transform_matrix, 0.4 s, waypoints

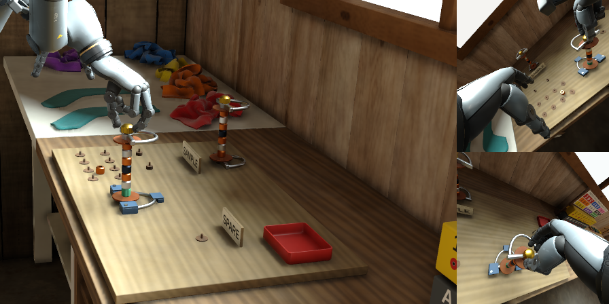R 519 50 194, 0 0 -100, 81 -59 0, 28, tips 17 25 124, 26 70 125, 6 69 124, -13 40 66. L 441 301 240, -1 0 -100, -99 16 1, 96, tips 17 13 122, 29 -106 123, 6 -107 125, -18 -107 121. Base. Camera 116 -1359 630, 39 87 -32, 92 -39 7
right matrix: 0.590 0.807 -0.005 0.519 0.807 -0.590 0.002 0.050 -0.002 -0.005 -1.000 0.194; gripper: 0.028; thumb: 0.017 0.025 0.124; index: 0.026 0.070 0.125; middle: 0.006 0.069 0.124; ring: -0.013 0.040 0.066
left matrix: -0.162 -0.987 -0.009 0.441 -0.987 0.162 0.001 0.301 0.000 0.009 -1.000 0.240; gripper: 0.096; thumb: 0.017 0.013 0.122; index: 0.029 -0.106 0.123; middle: 0.006 -0.107 0.125; ring: -0.018 -0.107 0.121
base: 0.000 0.000 0.000

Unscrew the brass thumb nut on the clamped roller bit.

right matrix: 0.980 0.197 -0.012 0.519 0.197 -0.980 0.000 0.051 -0.011 -0.002 -1.000 0.191; thumb: 0.017 0.024 0.124; index: 0.025 0.070 0.125; middle: 0.006 0.069 0.125
left matrix: -0.162 -0.987 -0.009 0.441 -0.987 0.162 0.001 0.301 0.001 0.009 -1.000 0.240
